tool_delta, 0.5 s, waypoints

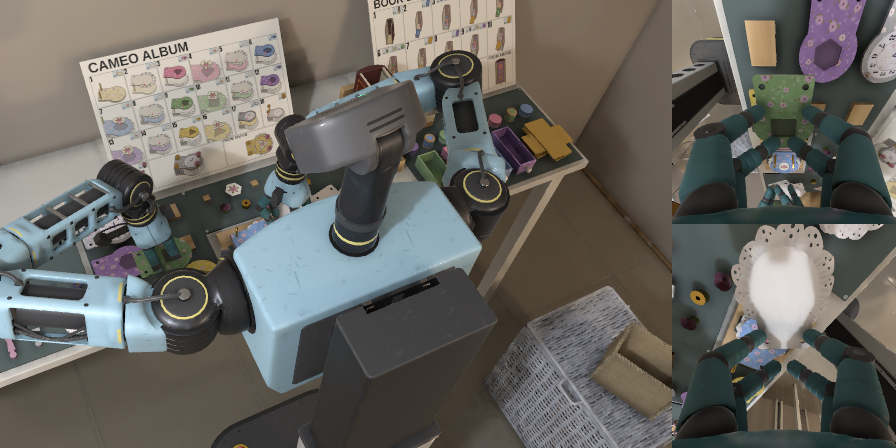R 27 1128 822, -6 99 -12, 87 -1 -49, 37, tips 19 -26 131, 19 28 132, -19 11 127, -19 -11 127. L -193 1108 723, 19 98 9, -46 0 89, 37, tips 19 26 131, 19 -27 132, -19 -11 127, -19 12 127. Base. Camera 1204, 10 80 59, 99 -12 0

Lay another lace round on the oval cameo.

R460458497511498566485t500510497i500483496m500500500r500500500 L500499500499500499485t500489497i500517495m500500500r500499500 B501500500
